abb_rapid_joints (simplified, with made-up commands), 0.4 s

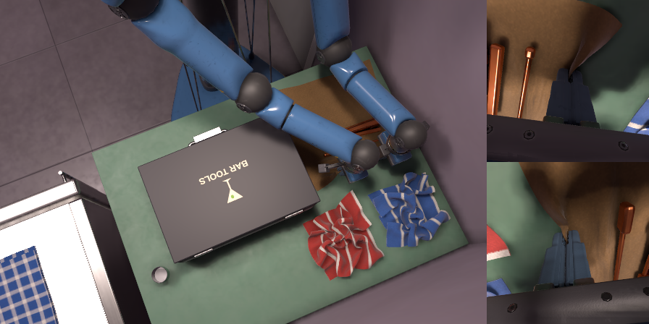R joints -41 45 43 2 -90 -50, 524 174 13, -4 0 -100, -100 -2 4, 5. L joints 11 18 89 0 -108 -101, 523 306 13, -3 0 -100, 100 2 -3, 3. Torso joints 632. Base. Camera 674 -210 1339, -21 8 -97, 37 93 0
T_ROB_R: MoveAbsJ [-40.6,44.9,42.9,1.7,-89.6,-50.3], v10, fine, tool0;
T_ROB_R: g_MoveTo 5.0;
T_ROB_L: MoveAbsJ [11.4,17.5,89.1,-0.3,-108.4,-100.6], v10, fine, tool0;
T_ROB_L: g_MoveTo 3.2;
Set_torso [631.6];
Set_base [0.0,0.0,0.0];

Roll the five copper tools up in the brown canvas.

T_ROB_R: MoveAbsJ [-42.5,38.9,57.2,-1.6,-94.1,-48.6], v150, fine, tool0;
T_ROB_R: g_MoveTo 0.0;
T_ROB_L: MoveAbsJ [12.2,13.9,97.6,0.8,-108.4,-101.0], v100, fine, tool0;
T_ROB_L: g_MoveTo 0.0;
Set_base [-0.1,0.0,0.0];
